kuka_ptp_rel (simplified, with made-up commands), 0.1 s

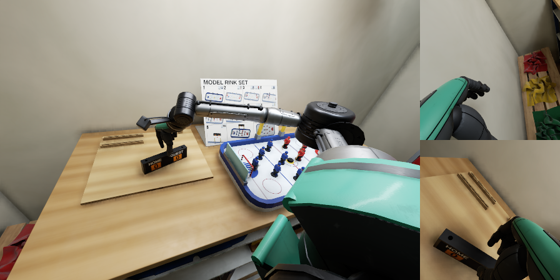R joints 97 75 -91 116 59 -65 56, 528 -298 79, 1 0 -100, 99 -12 1, 23, tips 15 21 125, 15 73 126, 7 43 74, -10 40 66, -22 40 59. L joints -35 61 86 126 89 -97 7, 314 463 233, 0 0 -100, -100 0 0, 96, tips 15 12 123, 21 -106 124, 4 -106 125, -13 -107 122, -28 -104 102. Torso joints 229. Base. Head -46 29. Camera 127 -65 438, 54 -63 -56, -71 -70 10

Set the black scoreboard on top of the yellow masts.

R: PTP_REL {A1 -0.49, A2 -0.02, A3 -0.26, A4 -0.14, A5 -0.54, A6 0.58, A7 0.24}
R: GRIP(22.6)
